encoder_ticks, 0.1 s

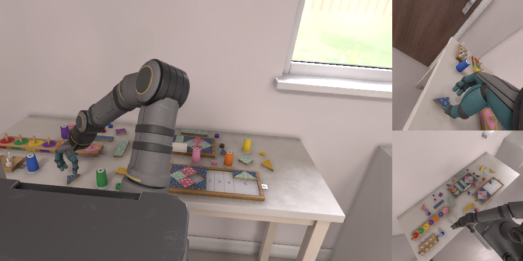R joints 23 28 65 120 -13 16 -25, 367 300 42, 0 0 -100, 36 93 0, 32, tips 13 17 105, 20 62 106, 5 62 105. Torso joints 452. Base. Camera -311 -109 567, 89 2 -46, 6 -100 7
2309,2362,2788,3413,1896,2235,1763,32,13,17,105,20,62,106,5,62,105,452,0,0,2048

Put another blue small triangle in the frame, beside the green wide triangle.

2304,2383,2779,3415,1884,2229,1746,32,13,16,105,20,62,106,5,62,105,452,0,0,2048
